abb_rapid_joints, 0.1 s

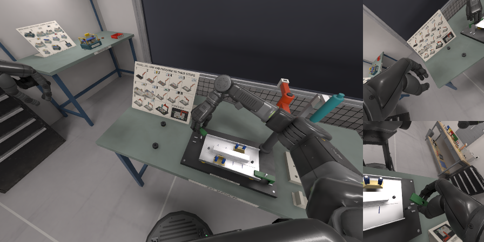R joints 62 39 -59 82 104 -90 -77, 452 -162 132, 1 3 -100, -43 90 2, 16, tips 15 30 124, 24 61 125, 6 61 125, -10 43 56, -22 42 51. L joints 70 64 -31 97 90 -94 -7, 452 359 371, 0 0 -100, -82 57 0, 12, tips 15 -33 125, 24 -60 126, 6 -61 125, -10 -40 66, -22 -39 60. Torso joints 374. Base. Head -9 47. Camera 72 -11 616, 67 -11 -73, -15 -99 0
T_ROB_R: MoveAbsJ [61.9,38.5,-58.7,81.6,103.7,-89.8,-77.4], vmax, fine, tool0;
T_ROB_R: g_MoveTo 16.1;
T_ROB_R: Set_thumb [15.0,30.0,123.8];
T_ROB_R: Set_index [23.7,60.9,125.4];
T_ROB_R: Set_middle [6.3,61.4,125.3];
T_ROB_R: Set_ring [-10.0,42.8,55.9];
T_ROB_R: Set_little [-22.0,42.0,50.9];
T_ROB_L: MoveAbsJ [69.8,64.3,-31.0,97.3,89.9,-94.2,-6.6], vmax, fine, tool0;
T_ROB_L: g_MoveTo 12.4;
T_ROB_L: Set_thumb [14.8,-33.0,124.8];
T_ROB_L: Set_index [23.8,-60.4,125.5];
T_ROB_L: Set_middle [6.3,-60.6,124.8];
T_ROB_L: Set_ring [-9.7,-39.9,66.0];
T_ROB_L: Set_little [-21.5,-38.8,59.8];
Set_torso [374.4];
Set_base [0.0,0.0,0.0];
Set_head [-8.9,46.9];

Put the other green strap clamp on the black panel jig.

T_ROB_R: MoveAbsJ [64.4,33.7,-61.6,73.8,104.0,-100.7,-95.7], vmax, fine, tool0;
T_ROB_R: g_MoveTo 1.3;
T_ROB_R: Set_thumb [18.0,56.8,112.9];
T_ROB_R: Set_index [21.7,47.4,120.6];
T_ROB_R: Set_middle [5.4,49.0,119.0];
T_ROB_R: Set_ring [-10.2,43.0,55.8];
T_ROB_R: Set_little [-21.6,42.0,50.8];
T_ROB_L: MoveAbsJ [69.8,64.4,-31.0,97.3,89.9,-94.2,-6.6], vmax, fine, tool0;
T_ROB_L: g_MoveTo 12.3;
T_ROB_L: Set_thumb [14.8,-33.3,124.8];
T_ROB_L: Set_little [-21.2,-38.9,59.0];
